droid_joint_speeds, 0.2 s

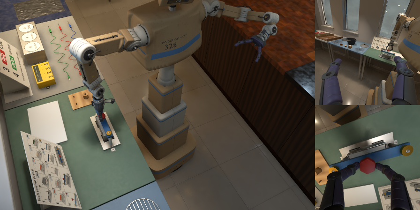R joints -20 116 -66 125 -2 -11 130, 72 -529 168, 0 0 -100, 87 -49 0, 35, tips 0 -26 146, 0 25 146. L joints 15 63 8 96 -78 51 136, 348 301 449, 17 -98 -14, -96 -20 19, 126, tips 0 75 146, 0 -74 147. Torso joints 724. Base. Camera 1051 -881 1528, -49 38 -78, 59 81 3

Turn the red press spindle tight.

[0.06, 0.00, -0.03, 0.00, -0.04, 0.02, 2.00, 0.84, 0.000, 0.000, 0.000, 0.000, 0.000, 0.000, 0.01, 0.00, 0.01, 0.01, 0.00, 0.00, 0.01, 0.00, 0.000, 0.000, 0.000, 0.000, 0.000, 0.000, -0.004, 0.000, 0.000, 0.00]
